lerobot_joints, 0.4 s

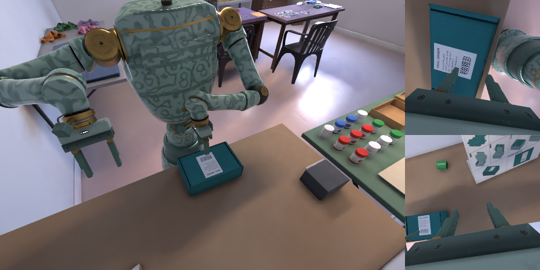R joints 41 82 -29 137 98 -98 81, 407 -345 313, 48 0 -88, -1 -100 0, 64. L joints 50 12 -81 115 87 -134 46, 320 -7 116, 19 0 -98, -98 7 -18, 62. Torso joints 379. Base. Camera 778 -225 723, -62 29 -72, 45 89 -2
{"right_j1.pos": 41.1, "right_j2.pos": 81.9, "right_j3.pos": -29.1, "right_j4.pos": 136.9, "right_j5.pos": 98.2, "right_j6.pos": -97.8, "right_j7.pos": 81.3, "right_grip.pos": 58, "left_j1.pos": 50.2, "left_j2.pos": 11.8, "left_j3.pos": -80.5, "left_j4.pos": 114.8, "left_j5.pos": 87.0, "left_j6.pos": -133.8, "left_j7.pos": 45.9, "left_grip.pos": 56, "t1.pos": 378.8, "forward.pos": 0.0, "left.pos": 0.0, "turn_left.pos": 0.0}

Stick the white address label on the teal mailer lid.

{"right_j1.pos": 41.1, "right_j2.pos": 81.9, "right_j3.pos": -29.1, "right_j4.pos": 137.0, "right_j5.pos": 98.2, "right_j6.pos": -97.8, "right_j7.pos": 81.4, "right_grip.pos": 58, "left_j1.pos": 53.6, "left_j2.pos": 11.1, "left_j3.pos": -77.8, "left_j4.pos": 111.4, "left_j5.pos": 95.3, "left_j6.pos": -134.0, "left_j7.pos": 44.4, "left_grip.pos": 56, "t1.pos": 378.7, "forward.pos": -0.1, "left.pos": 0.0, "turn_left.pos": 0.0}
